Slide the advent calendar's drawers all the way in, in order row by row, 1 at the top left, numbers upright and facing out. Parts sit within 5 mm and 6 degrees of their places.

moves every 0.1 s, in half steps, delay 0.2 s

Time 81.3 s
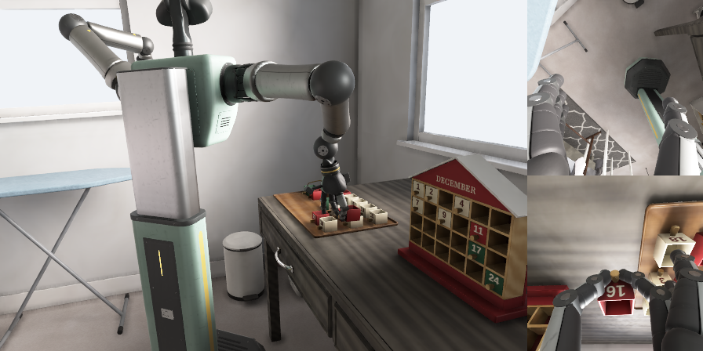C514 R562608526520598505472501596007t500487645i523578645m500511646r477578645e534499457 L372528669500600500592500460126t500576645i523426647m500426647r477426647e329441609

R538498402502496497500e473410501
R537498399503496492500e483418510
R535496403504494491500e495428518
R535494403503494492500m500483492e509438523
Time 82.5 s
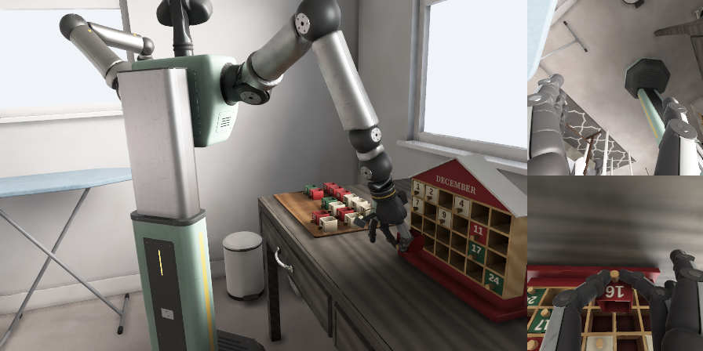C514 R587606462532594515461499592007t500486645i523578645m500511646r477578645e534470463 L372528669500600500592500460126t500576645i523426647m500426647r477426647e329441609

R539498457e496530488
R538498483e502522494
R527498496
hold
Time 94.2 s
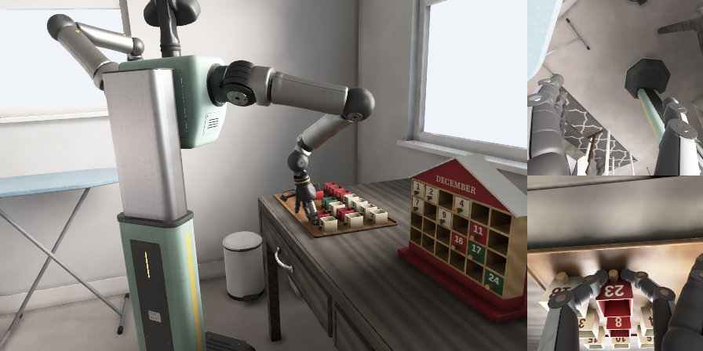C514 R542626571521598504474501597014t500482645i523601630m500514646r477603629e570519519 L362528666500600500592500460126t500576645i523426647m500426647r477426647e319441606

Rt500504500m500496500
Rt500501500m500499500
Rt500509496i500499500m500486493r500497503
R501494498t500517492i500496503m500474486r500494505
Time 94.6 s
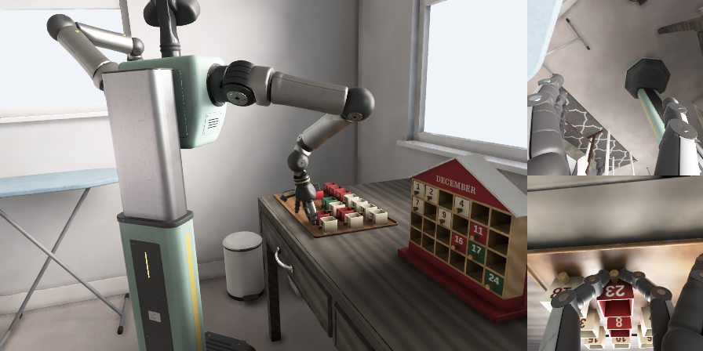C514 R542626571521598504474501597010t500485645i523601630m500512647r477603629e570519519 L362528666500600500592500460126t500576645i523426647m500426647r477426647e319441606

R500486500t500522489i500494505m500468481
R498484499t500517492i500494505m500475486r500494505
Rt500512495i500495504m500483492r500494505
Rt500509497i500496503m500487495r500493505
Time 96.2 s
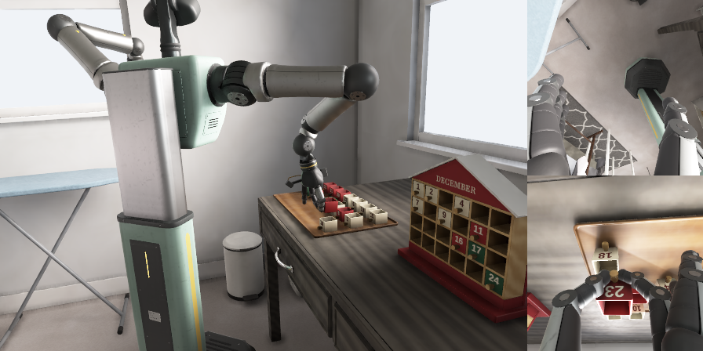C514 R549610553523597504472502596007t500486645i523589640m500510646r477583643e564496494 L362528666500600500592500460126t500576645i523426647m500426647r477426647e319441606

R537504404501498496500t500510496m500485493r500496502e443434432
R536504406501496496500t500509496m500486494
R535504403501496496500
R536504406502496497500r500498501
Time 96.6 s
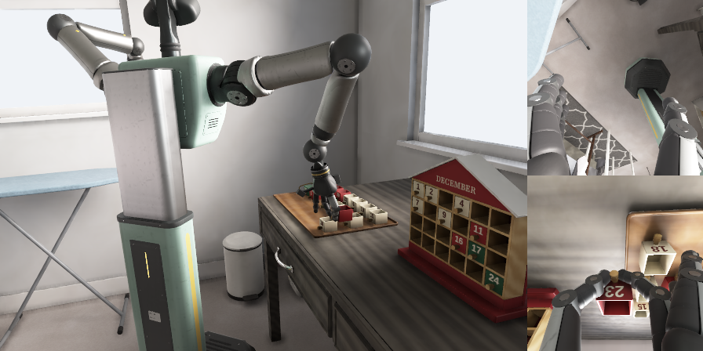C514 R557611532526596505471503596007t500486644i523589640m500510646r477581644e553481479 L362528666500600500592500460126t500576645i523426647m500426647r477426647e319441606

R536504401501496496500
R537504404501496496500e465474476
R536506406501496496500e472482481
R536506406501498496500e477488484
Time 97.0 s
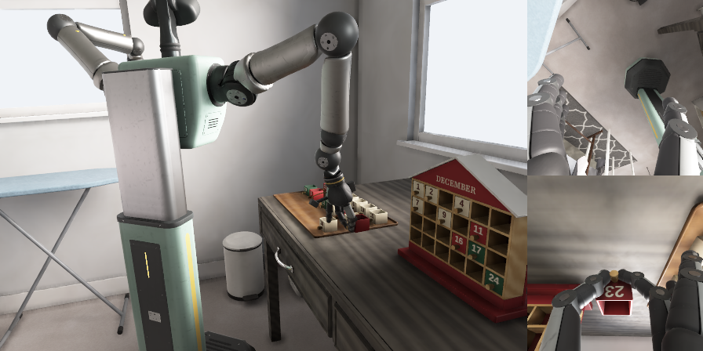C514 R565612512529596506468504595007t500486644i523589640m500510646r477579645e544473474 L362528666500600500592500460126t500576645i523426647m500426647r477426647e320441606

R535504403501498496500
R534504407501498496500
R536504406501496496500
R536504406501496496500
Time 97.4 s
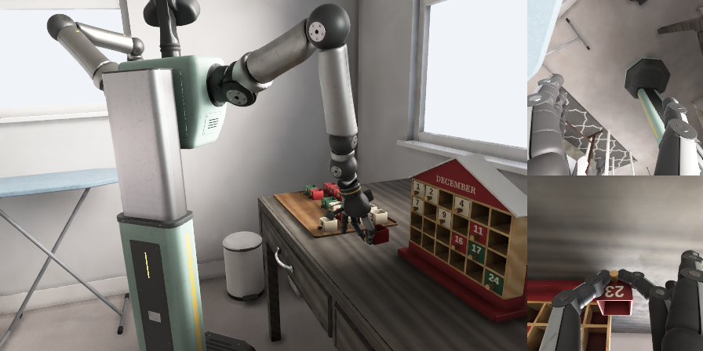C514 R573614493531595507467504594007t500486644i523589640m500510646r477579645e541471471 L362528666500600500592500460126t500576645i523426647m500426647r477426647e320441606

R535504403501498496500
R536506406501498496500e493522485
R536506406499498494500
R534504407499498494500
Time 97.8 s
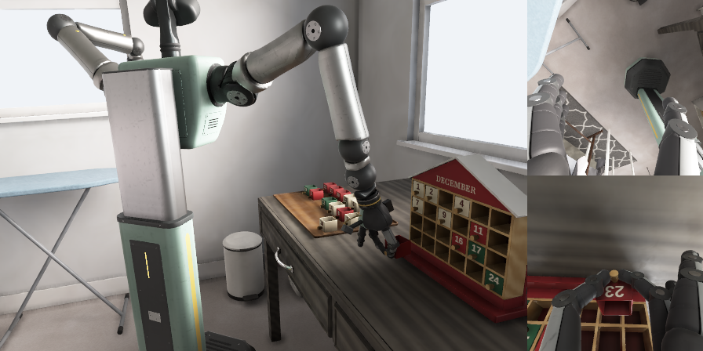C514 R582615470534594508464505593007t500486644i523589640m500510646r477579645e539474468 L363528666500600500592500460126t500576645i523426647m500426647r477426647e320441606

R536502408501498496500e484534477
R535502417501496496500e451540454
R534502419e435550446
R532502428499500497500e451556459
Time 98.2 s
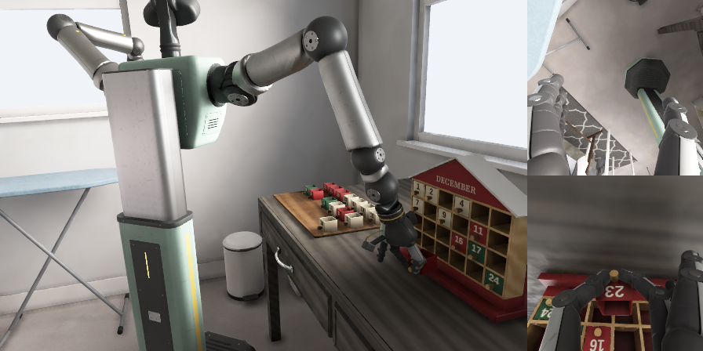C514 R590616450537593509462506593007t500486644i523589640m500510646r477579645e534482462 L363528666500600500592500460126t500576645i523426647m500426647r477426647e320441606

R536500447499500497500t500510496m500484493e474550478
R537500474t500509496m500486494e491536492
R531498494e503520499
R516496501e503510499
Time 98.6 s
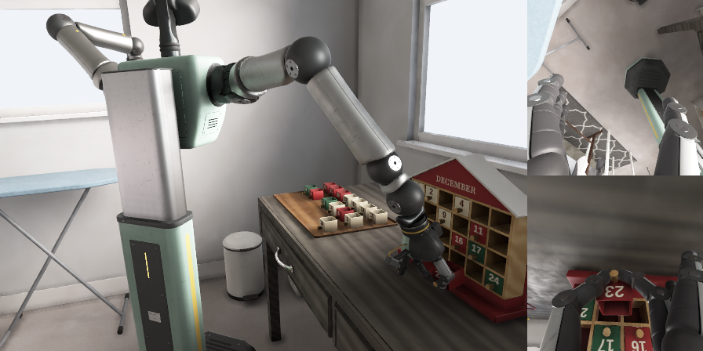C514 R598617437538592510461506592007t500486644i523589640m500510646r477579645e527493456 L362528666500600500592500460126t500576645i523426647m500426647r477426647e320441606

Re498502499
hold
R497498501
hold
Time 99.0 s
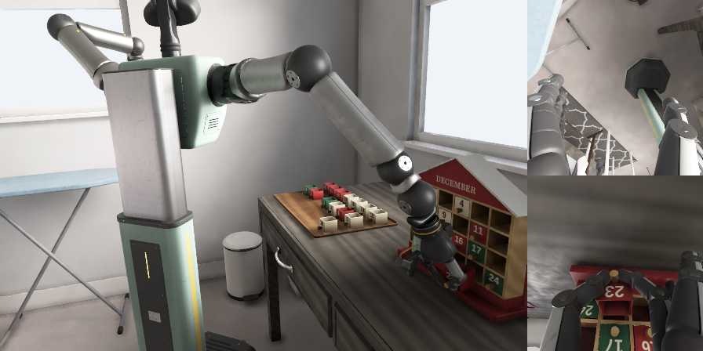C514 R601617437538592510462506592007t500486644i523589640m500510646r477579645e528494456 L363528666500600500592500460126t500576645i523426647m500426647r477426647e320441606

hold
R499500502
hold
hold
hold
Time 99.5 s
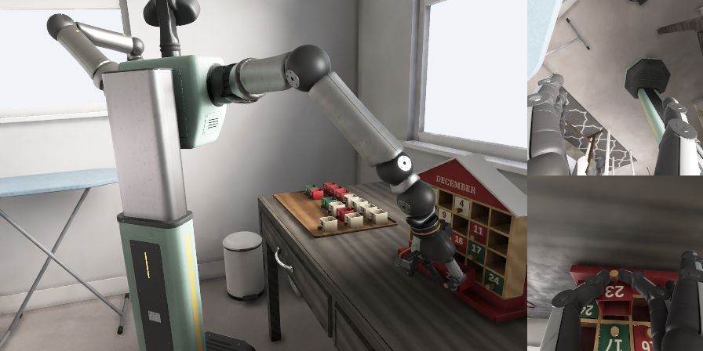C514 R601618437538592510462506592007t500486644i523589640m500510646r477579645e528494456 L363528666500600500592500460126t500576645i523426647m500426647r477426647e320441606

R506494502504496498500
R515492503505494496500
R518494502e498512499
R515498503501498498500e497514498
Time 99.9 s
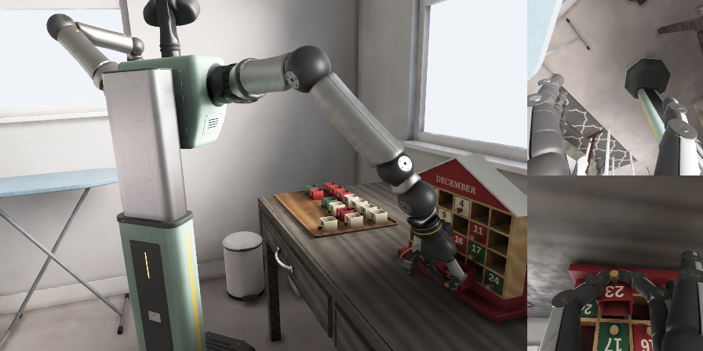C514 R603617437539591512459505591007t500486644i523589640m500510646r477579645e528495456 L362528666500600500592500460126t500576645i523426647m500426647r477426647e320441606

R511504498501500498500e495518497
R507508493e499520497
R505504496499502502500e500514500
R508498503499502504500e509504504
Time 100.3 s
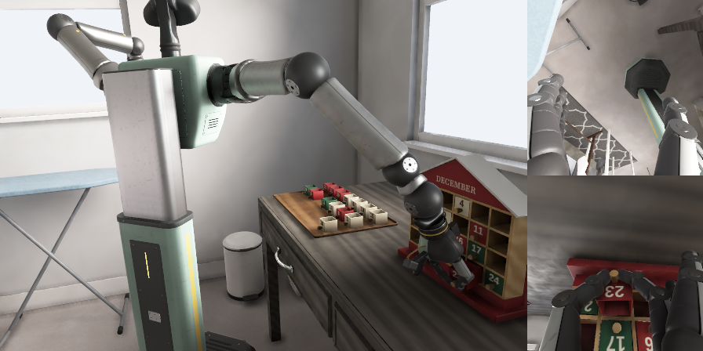C514 R606618437540591513459505591007t500486644i523589640m500510646r477579645e527499456 L363528666500600500592500460126t500576645i523426647m500426647r477426647e320441606

R509492511496508509500e518490510
R510488517494516513500
R514484519494518515500
R515486517494516515500
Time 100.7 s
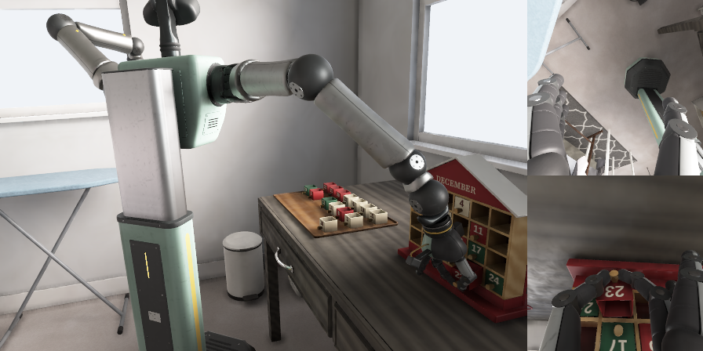C514 R608617438535593509465505594007t500486644i523589640m500510646r477579645e530498457 L362528666500600500592500460126t500576645i523426647m500426647r477426647e319441606

R509490511496510509500
hold
hold
hold
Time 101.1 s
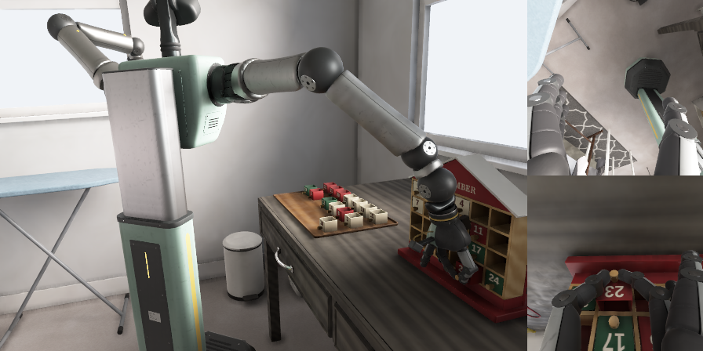C514 R610615441528596503472505596007t500486644i523589640m500510646r477579645e535495461 L363528666500600500592500460126t500576645i523426647m500426647r477426647e319441606

hold
hold
R498496499
hold
hold
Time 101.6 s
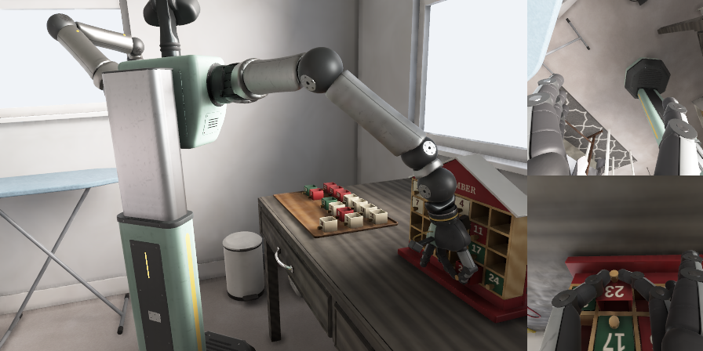C514 R610615441528596504472505596007t500486644i523589640m500510646r477579645e535495461 L363528666500600500592500460126t500576645i523426647m500426647r477426647e319441606

hold
R504498501505496493500t500505498m500493497
R511500502509490484500t500499500m500499500
R512500503512488479500m500501500
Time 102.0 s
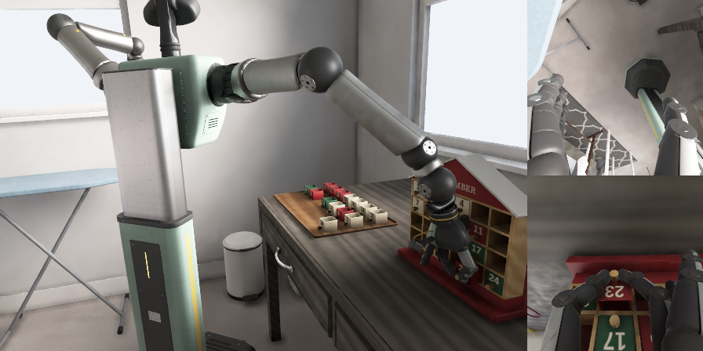C514 R610615441529596504471505596007t500486644i523589640m500510646r477579645e535495461 L363528666500600500592500460126t500576645i523426647m500426647r477426647e319441606

R512498503513486477500t500499500
R512498503513486475500t500499500m500501500
R513500502513486475500t500499500
R511500502514486476500t500496500m500504500
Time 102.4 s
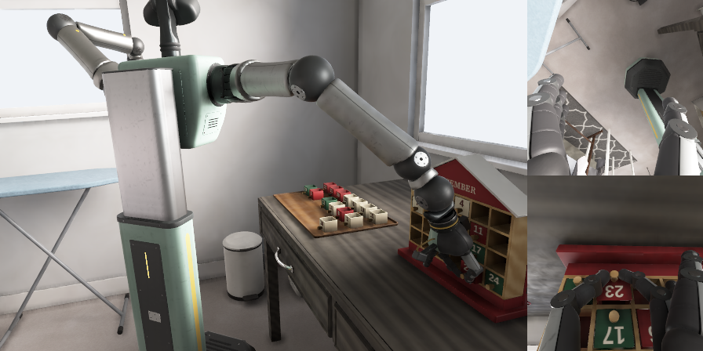C514 R614615442544588517462501592011t500484645i523589640m500512646r477579645e528501456 L363528666500600500592500460126t500576645i523426647m500426647r477426647e319441606

R508500503512488479500m500503500
R503500499506494487500i500502498m500504500r500504498
R500498500t500499500i500507495m500503500r500513493
Ri500508494r500514492
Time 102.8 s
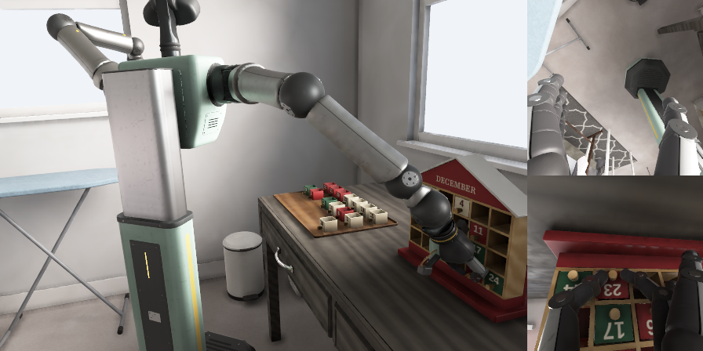C514 R616615442554579528454500589017t500481645i523589640m500515646r477579645e523509454 L362528666500600500592500460126t500576645i523426647m500426647r477426647e319441606

Ri500510492r500512492
R493498500t500499500m500502500r500508494
R472498495t500496500i500507494m500505500r500509493
R447498495i500506495m500505500r500508493
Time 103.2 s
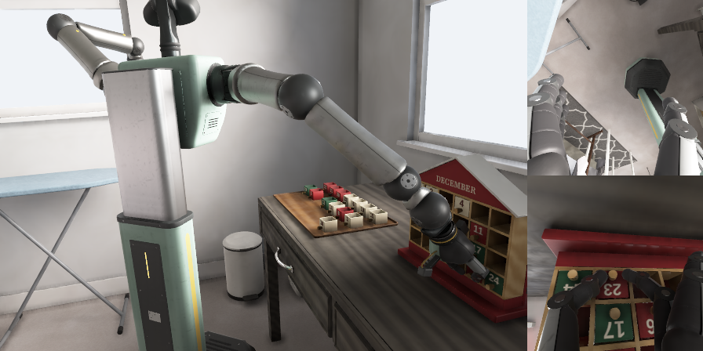C514 R615615442555579528454500589019t500480645i523596635m500517646r477594636e523509454 L363528666500600500592500460126t500576645i523426647m500426647r477426647e319441606

R430496520499500502500i500507494r500506495
R428494552497502505500t500498500i500503497
R434492579496504509500r500502498
R444492593495504511500
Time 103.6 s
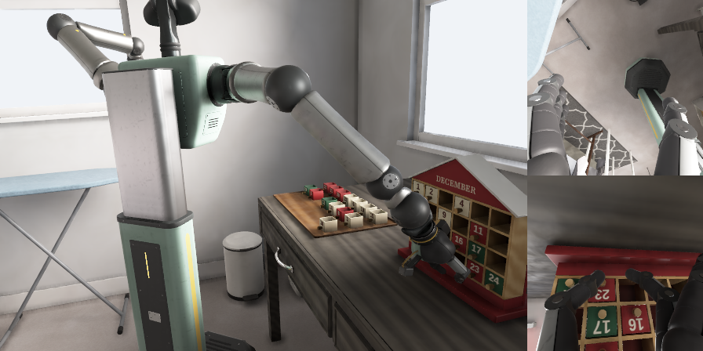C514 R602615447553580526455500589028t500477645i523602630m500522647r477602630e514501450 L362528666500600501592500460126t500576645i523426647m500426647r477426647e319441606

R452494598496504509500e504444505
R452496598496504509500e532436517
R449496599495504511500e553430529
R448494600495506511500e553440532
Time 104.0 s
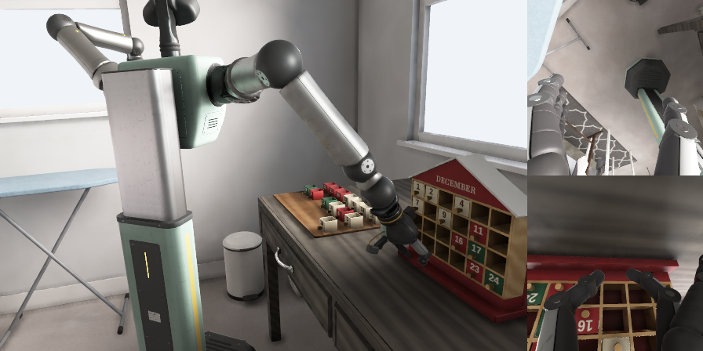C514 R591613467548585521459501591028t500476645i523602629m500522647r477602629e514488451 L362528666500600500592500460126t500576645i523426647m500426647r477426647e320441606

R449494599498506511500e541462525
R449494596498504511500e547468530
R449494596496504509500e547474530
R449496596495504511500e537492523
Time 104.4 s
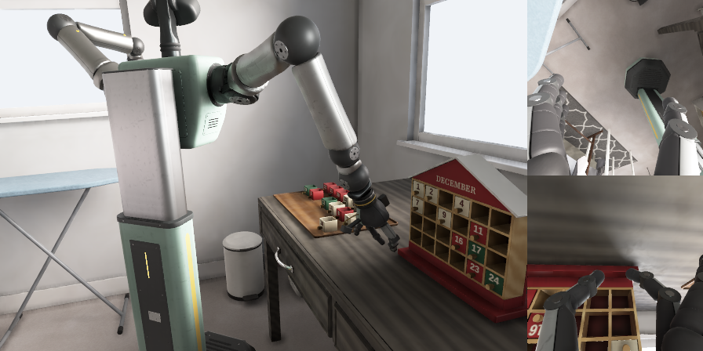C514 R579612488542589516463501593028t500476645i523602629m500522647r477602629e525477458 L362528666500600500592500460126t500576645i523426647m500426647r477426647e319440606

R451496597497506512500
R453494594497506512500
R452494595496504509500
R452494595496504509500
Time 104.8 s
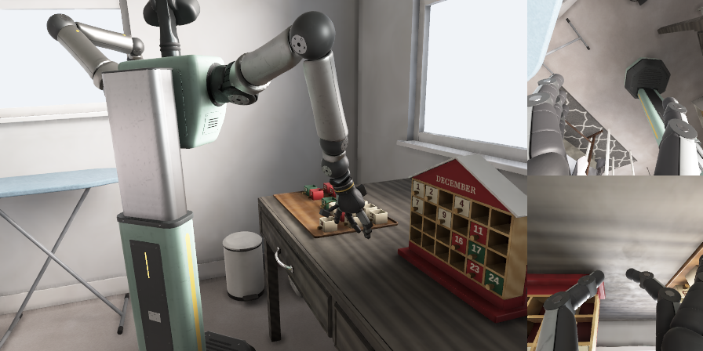C514 R568611509535593511467501594028t500476645i523602629m500522647r477602629e534477463 L362528666500600500592500460126t500576645i523426647m500426647r477426647e319441606

R451494597498506511500
R451494597498506511500e567544548
R450494594496504509500
R451494593496506509500
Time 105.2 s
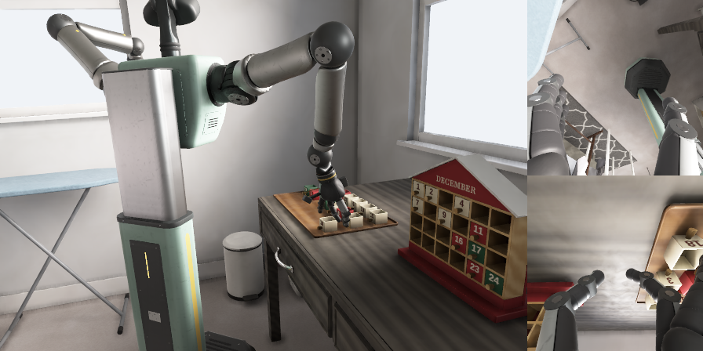C514 R557610530528596508470501595028t500476645i523602629m500522647r477602629e547484472 L362528666500600500592500460126t500576645i523426647m500426647r477426647e319441606

R453500589498506511500
R460508579496506509500
R473524550
R484536523499502502500
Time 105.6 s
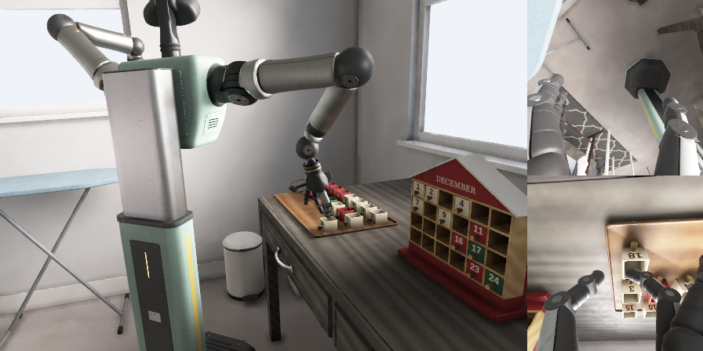C514 R547610549522597505473502596028t500476645i523602629m500522647r477602629e563497492 L363528667500600500592500460126t500576645i523426647m500426647r477426647e320441606

R493526503
hold
hold
hold
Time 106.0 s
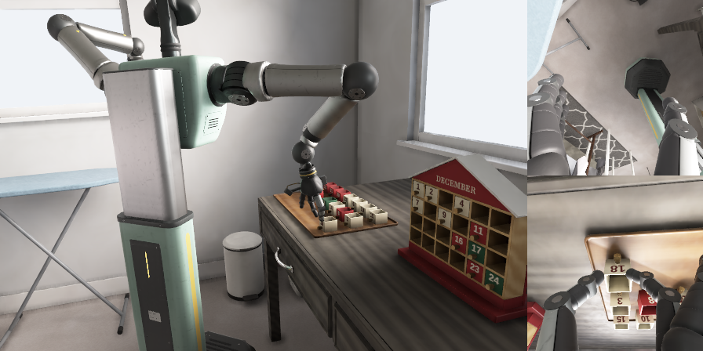C514 R545615552521598504474502596028t500476645i523602629m500522647r477602629e566502498 L362528666500600500592500460126t500576645i523426647m500426647r477426647e319441606

R501528503501500503500t500501500m500498500
R502556508t500505500m500495500
R503554507
R503538499500502500500t500505500m500495500
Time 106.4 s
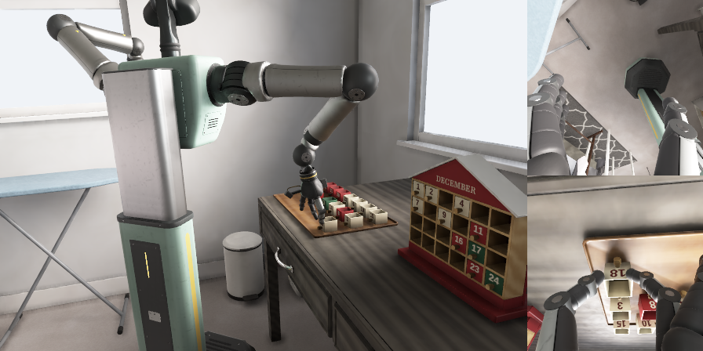C514 R545621553520598504474502596026t500477645i523602629m500521647r477602629e567505501 L362528666500600500592500460126t500576645i523426647m500426647r477426647e319441606

R501518498t500505500m500495500
Rt500505500m500495500
Rt500505500m500496500
Rt500505500m500495500
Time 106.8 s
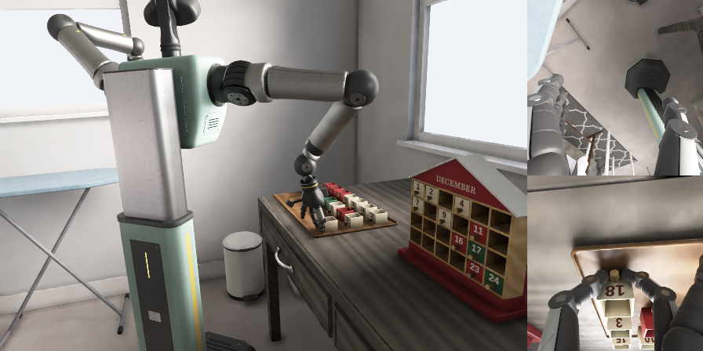C514 R546626554520598504474502597015t500483645i523602629m500515646r477602629e568507504 L362528666500600500592500460126t500576645i523426647m500426647r477426647e319441606

Rt500505500m500495500
Rt500501500m500499500
Rt500508497i500498502m500488495r500498502
Rt500516492i500494505m500476487r500496504
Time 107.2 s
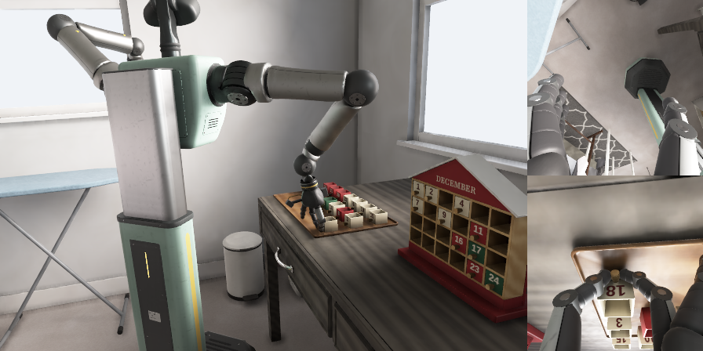C514 R546626554520598504474502597009t500486645i523602629m500513647r477602629e568507504 L362528666500600500592500460126t500576645i523426647m500426647r477426647e319441606

R501490498t500522488m500467480r500494505
R501482498t500519490i500494505m500472484r500494505
R498486499t500513494i500494505m500480491r500494505
Rt500509496i500493505m500486494r500494505
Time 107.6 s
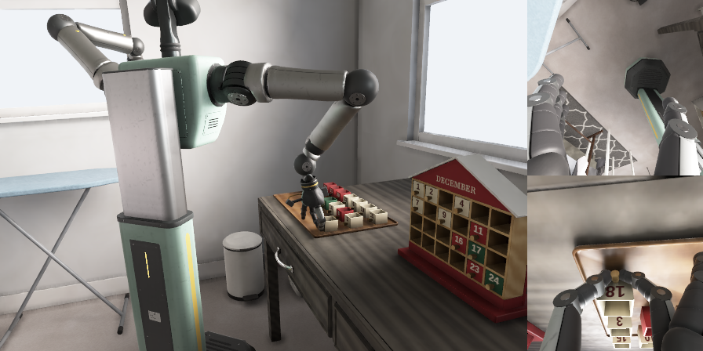C514 R546625554520598504474502597006t500488644i523597634m500511646r477597634e568506503 L363528666500600500592500460126t500576645i523426647m500426647r477426647e319441606

R498498499t500509497i500493505r500493505
Ri500493504m500485494r500493505
R500494500i500493504r500496503
R498476499t500510496i500494504r500496502
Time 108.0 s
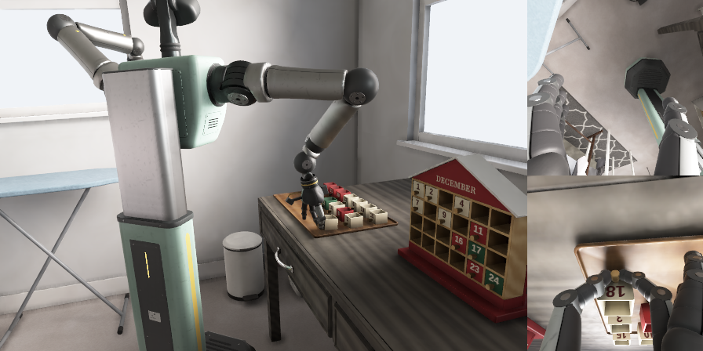C514 R546624554520598504474502597007t500487645i523589639m500511646r477590639e568506503 L362528666500600500592500460126t500576645i523426647m500426647r477426647e319441606

R501456496i500494503r500499501
R505438482
R512432465i500498501r500498501
R524448436499498497500i500497501r500499500e446438409
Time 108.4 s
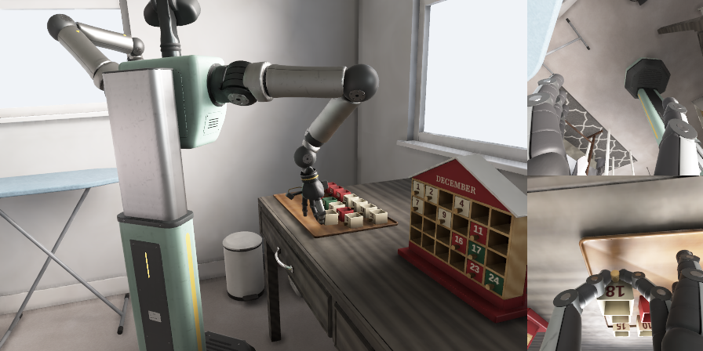C514 R547616552520598504474502597007t500487645i523582644m500511646r477588641e566501498 L363528667500600500592500460126t500576645i523426647m500426647r477426647e319441606

R533470413501494496500i500497501e427434394
R537486399501494496500i500497501r500498501e417432402
R537494397501496496500i500498501r500496502e414436417
R537496399501496496500r500495503e419446435
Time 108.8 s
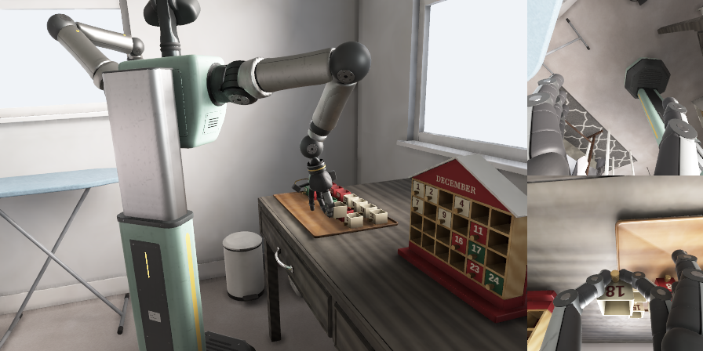C514 R553608535522597504472502596007t500487645i523579645m500511646r477586641e552487477 L362528666500600500592500460126t500576645i523426647m500426647r477426647e319441606

R538496402502496497500e422452447
R539498401502496497500e429462459
R538498398501496496500e436468466
R536496398501496496500e443474473
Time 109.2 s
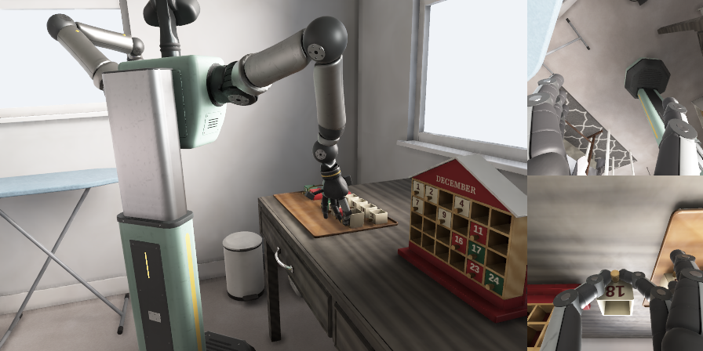C514 R562608514525597506469502595007t500487645i523578645m500511646r477582644e535477464 L362528666500600500592500460126t500576645i523426647m500426647r477426647e320441606

R536496401501496496500e465470491
R537496399501496496500e483468503
R539496401502496494500e489474505
R539498401502496494500e503482509
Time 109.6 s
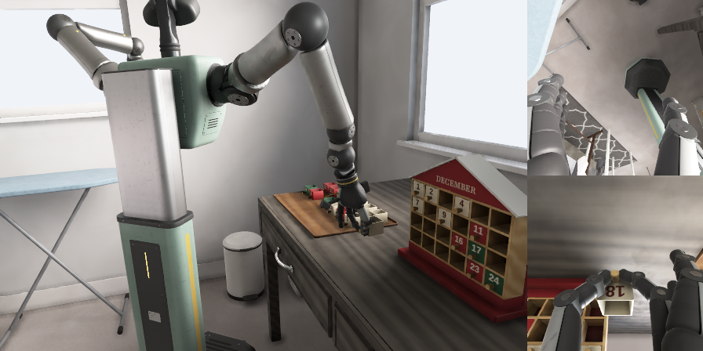C514 R570607492527596507467502594007t500487645i523578645m500511646r477581644e527470462 L362528666500600500592500460126t500576645i523426647m500426647r477426647e320441606

R537498399501496496500e505492506
R538496402501496496500
R539496401501496496500
R536496401501496496500
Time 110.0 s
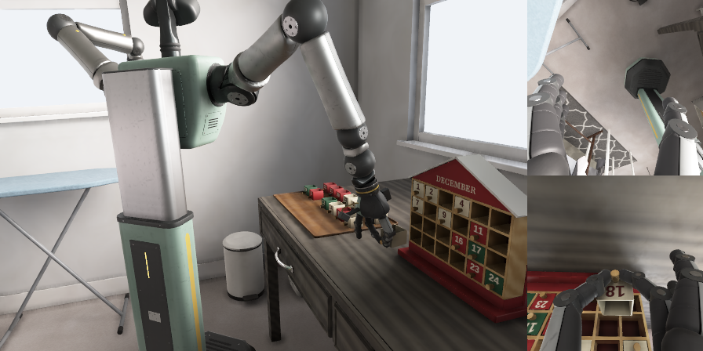C514 R579607471531595509464502593007t500487645i523578645m500511646r477581644e527468462 L363528666500600500592500460126t500576645i523426647m500426647r477426647e320441606

R535496403501496496500
R537496399501498496500
R539496401501498496500e490546479
R539496401501496496500
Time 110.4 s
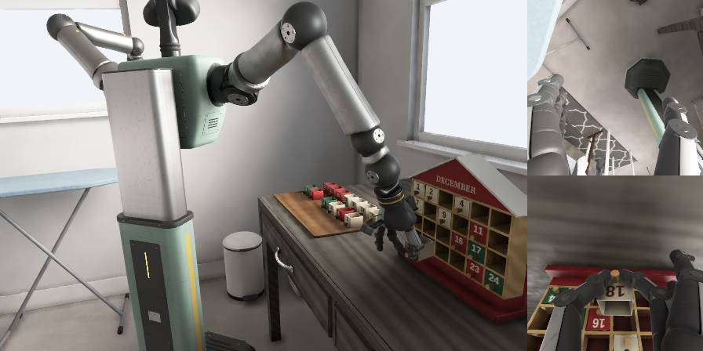C514 R587606452533594511461503592007t500487645i523578645m500511646r477581644e526472461 L362528666500600500592500460126t500576645i523426647m500426647r477426647e320441606

R538496402501496496500
R539496415501498496500
R540496431501498496500e506560492
R541496458e505550496
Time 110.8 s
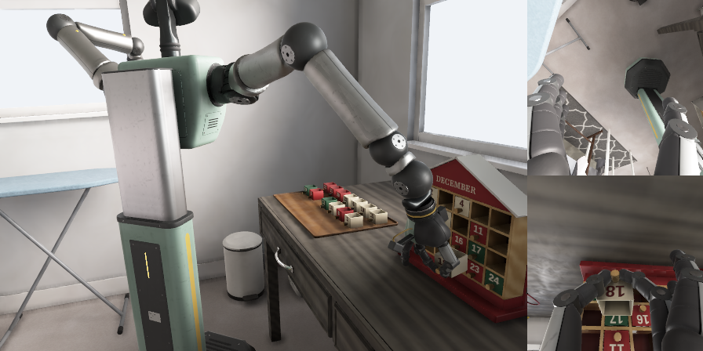C514 R597606429535593514458503591007t500487645i523578645m500511646r477581644e526486457 L362528666500600500592500460126t500576645i523426647m500426647r477426647e319441606

R535496485e510536500
R523496499
hold
hold
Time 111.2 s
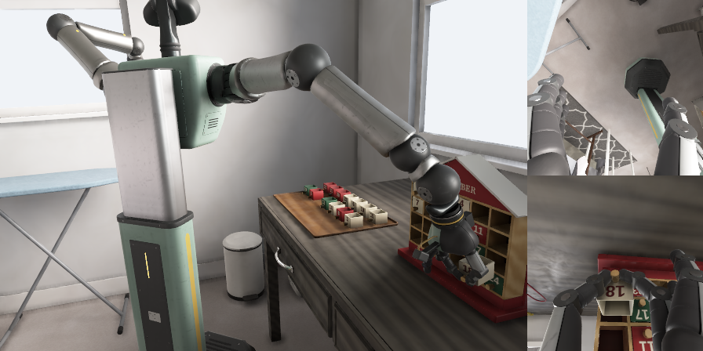C514 R604606423536592514458503591007t500487645i523578645m500511646r477581644e528494456 L363528666500600500592500460126t500576645i523426647m500426647r477426647e319441606

hold
hold
hold
R509496504499500497500
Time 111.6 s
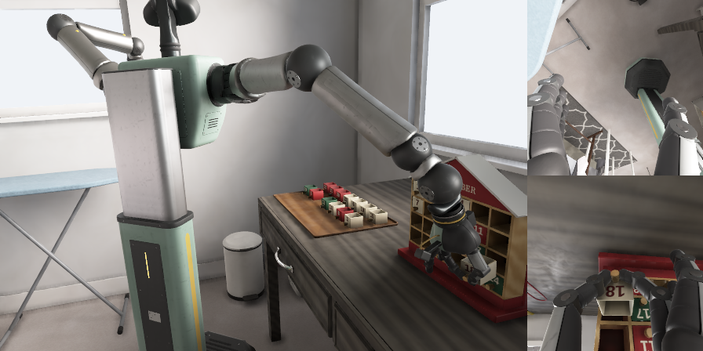C514 R604606423536592514458503591007t500487645i523578645m500511646r477581644e528494456 L362528666500600500592500460126t500576645i523426647m500426647r477426647e320441606

R518492505
R520494506499500497500e500508500
R517498504e498512499
R511504498e503518499
R507508493
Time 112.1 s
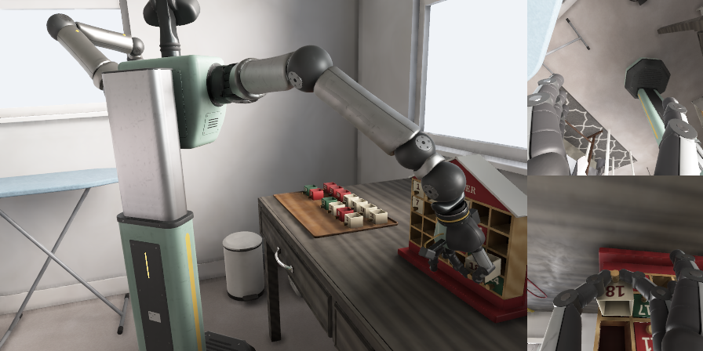C514 R608605424538592513458504591007t500487645i523578645m500511646r477581644e528496457 L363528666500600500592500460126t500576645i523426647m500426647r477426647e320441606

R506504495499502502500
R506498502498504503500
R508490513496510509500
R509486518495514514500
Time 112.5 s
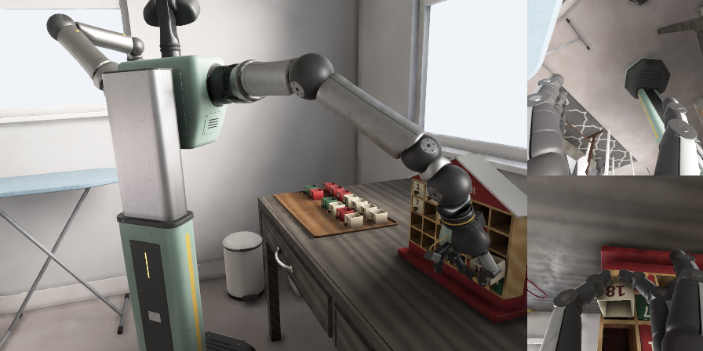C514 R610606423537592513459504591007t500487645i523578645m500511646r477581644e530498458 L363528666500600500592500460126t500576645i523426647m500426647r477426647e320441606

R513486521494516515500
R515486517494516515500
R509490511496510509500
hold
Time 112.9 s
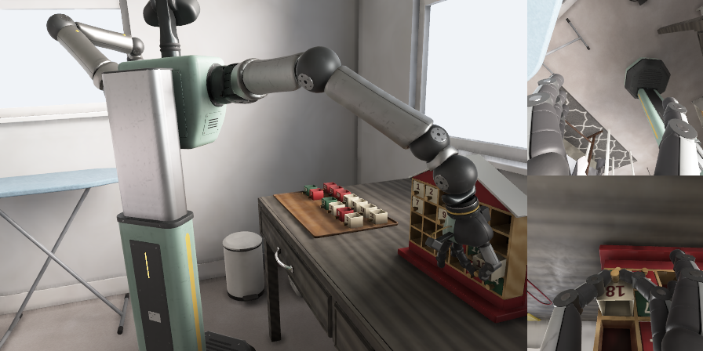C514 R612604426529596506468504595007t500487645i523578645m500511646r477581644e537494462 L363528666500600500592500460126t500576645i523426647m500426647r477426647e320441606

hold
hold
hold
R503498502506496492500t500508497m500489496
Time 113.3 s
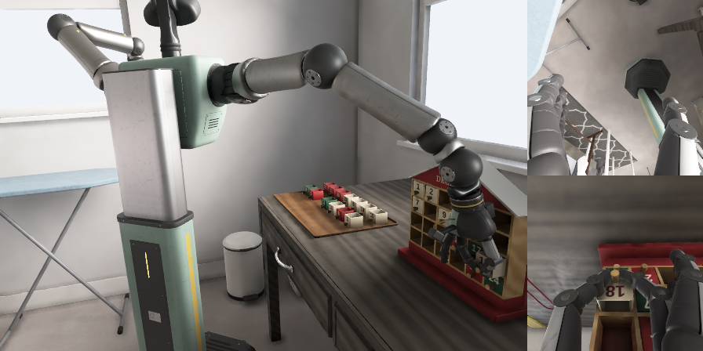C514 R613603427526596504471504595007t500487645i523578645m500511646r477581644e538493463 L363528666500600500592500460126t500576645i523426647m500426647r477426647e320441606

R509498504510490482500t500503499m500496499
R511498502513488477500t500499500m500501500
R512498503514488476500
R514498505513486475500t500499500
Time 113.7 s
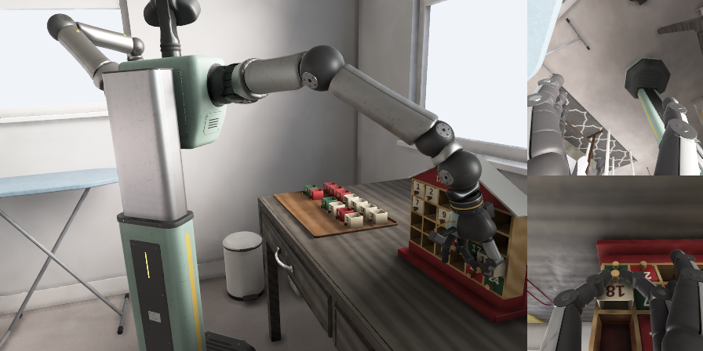C514 R615603428532594508468503595007t500487645i523578645m500512647r477581644e535495461 L363528666500600500592500460126t500576645i523426647m500426647r477426647e320441606

R514498505514486473500t500499500m500500499
R511498502513488475500t500497500m500503500
R506500502511488476500t500495500m500505500
Rt500495499m500503500
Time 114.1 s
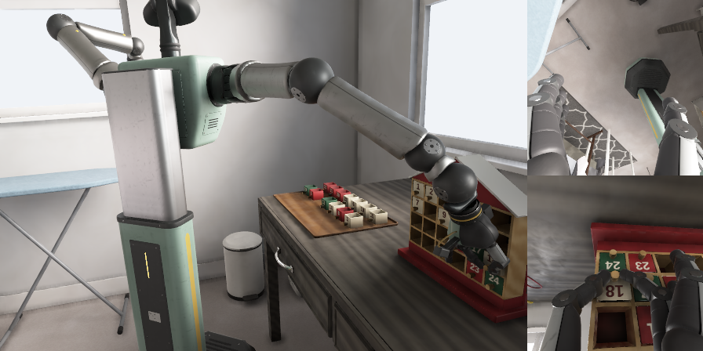C514 R619603429549584523458500591011t500485645i523578645m500513646r477581644e527504456 L363528666500600500592500460126t500576645i523426647m500426647r477426647e320441606

R500498500502498497500t500497500i500506497m500502500r500505497
R499498502t500499500i500514492r500512493
R499498502i500514492r500512493
R494498501t500498500i500513492m500502500r500511493
